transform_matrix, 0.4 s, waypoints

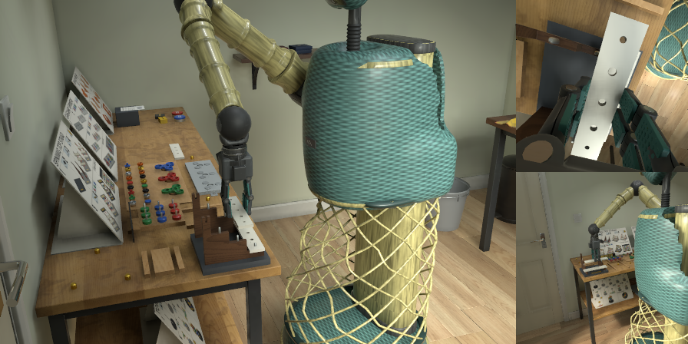R 534 176 117, 1 1 -100, -98 18 -1, 39. Base. Camera 1031 1365 711, -40 -84 -36, -90 44 -3
matrix: -0.175 -0.985 0.008 0.534 -0.985 0.175 0.005 0.176 -0.007 -0.007 -1.000 0.117; gripper: 0.039
base: 0.000 0.000 0.000

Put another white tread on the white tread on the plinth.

matrix: -0.181 -0.983 0.000 0.561 -0.983 0.181 0.007 0.193 -0.007 0.001 -1.000 0.108; gripper: 0.029
